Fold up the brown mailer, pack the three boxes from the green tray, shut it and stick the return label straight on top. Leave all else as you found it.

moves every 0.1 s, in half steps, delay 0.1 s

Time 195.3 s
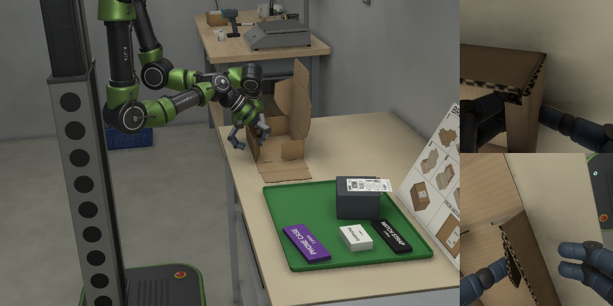C522 R509682706515599501402515515044t500469629i512530630m488529631e417631653 L519690755514598485492516598002t500508623i512489630m488489629e429629765

hold
Rt500501500
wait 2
R505476492t500502500
R512450481502504500500
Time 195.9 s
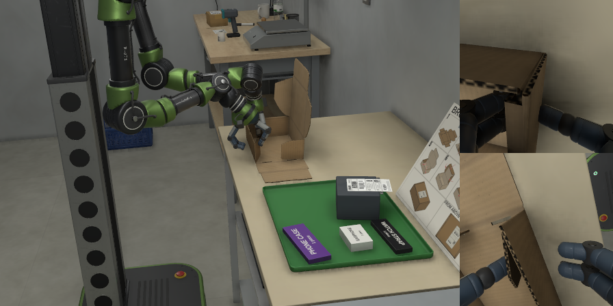C522 R509682706515599501402515515044t500468630i512530630m488529631e417631653 L519690755514598485492516598002t500508623i512489630m488489629e429629765

R527426467510522505500
R541424454519544514500t500501499
R552442447526568523500t500500499
R556468443531584529500t500499500 L496526498
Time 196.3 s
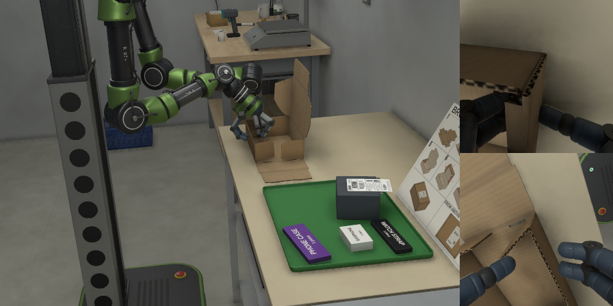C522 R513671701512599505404511527042t500470630i512530630m488529631e419631655 L519690755514598485492516598002t500508623i512489630m488489629e429629765

R558486443535592532500
R558492443537594532500
R556492443535594532500
R554496439535592532500
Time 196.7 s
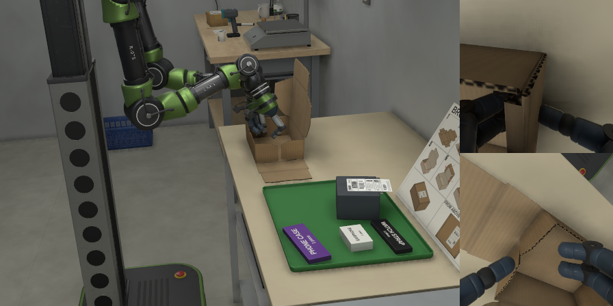C522 R522667691501597523432484572043t500469630i512530630m488529631e432631661 L519690755514598485492516598002t500508623i512489630m488489629e429629765

R554512425531582531500
R551532409525566529500
R542556398518540522500
R535570395509518515500
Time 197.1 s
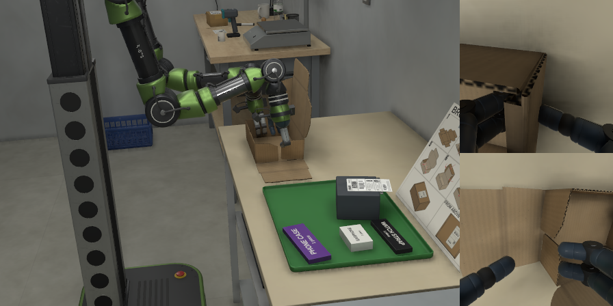C522 R532668679500591542481458589043t500469630i512530630m488529631e445629661 L519690755514598485492516598002t500508623i512489630m488489629e429629765

R523566410503504510500
R517550433501500506500
R508528463
R504514484
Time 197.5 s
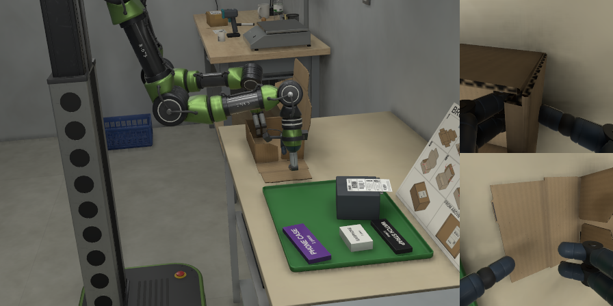C522 R537680662496588547492452588043t500469630i512530630m488529631e452627657 L519690755514598485492516598002t500508623i512489630m488489629e429629765

hold
hold
hold
R502506504498500500500
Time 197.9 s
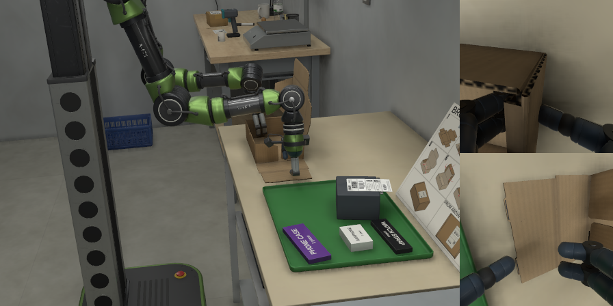C522 R537681660496588547492453588043t500469630i512530630m488529631e452627656 L519690755514598485492516598002t500508623i512489630m488489629e429629765

R503516506496500500500
R505528511
R505534513494498501500
R503530510
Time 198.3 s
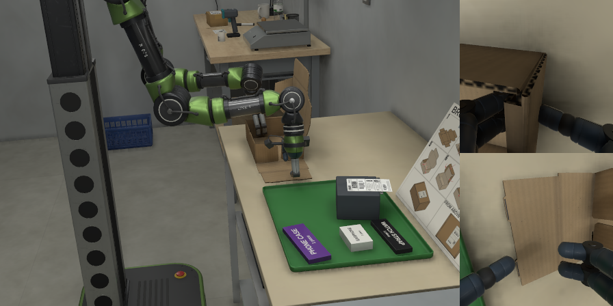C522 R537684661496589546492454589043t500469630i512530630m488529631e452627657 L519690755514598485492516598002t500508623i512489630m488489629e429629765

R503524508496500500500
R501518506
R499514508498500500500
R499508512
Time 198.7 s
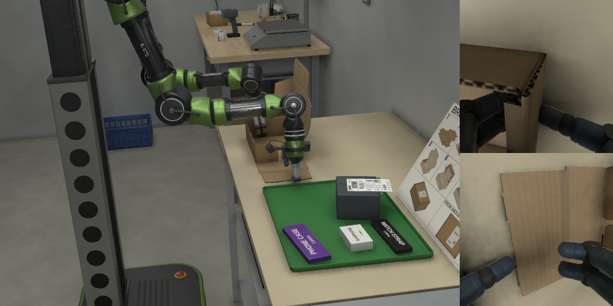C522 R538688663496590544492456589043t500469630i512530630m488529631e453626657 L519690755514598485492516598002t500508623i512489630m488489629e429629765

R498504516
R498502516
R498502516
hold
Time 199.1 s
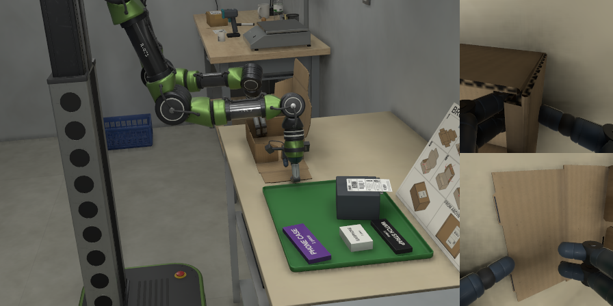C522 R538689665496590543492457590044t500469629i512530630m488529631e453626658 L519690755514598485492516598002t500508623i512489630m488489629e429629765

hold
R499500506506500501500
R500494502510500501500t500503500
R500488502t500504500
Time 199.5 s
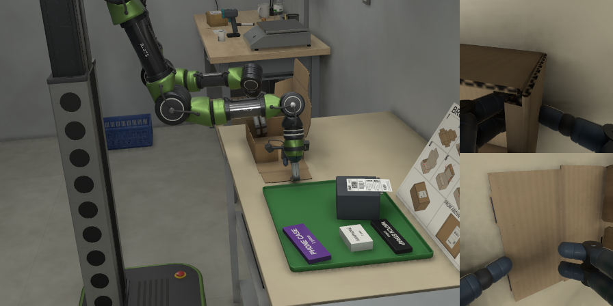C522 R538689665496590543492457590046t500467630i512530630m488529631e453626658 L519690755514598485492516598002t500508623i512489630m488489629e429629765

R500486504
R501482506t500505499
R501482508t500506499
R501480510
